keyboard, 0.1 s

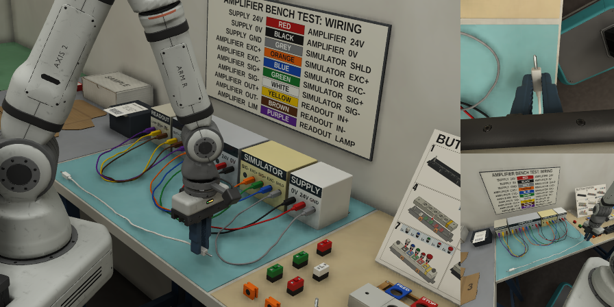R -35 639 1021, 0 100 0, -68 0 -73, 11. Base. Camera 700, 2 40 92, 100 -4 0

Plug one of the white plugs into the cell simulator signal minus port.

> d8 r8 w13 q4 x11
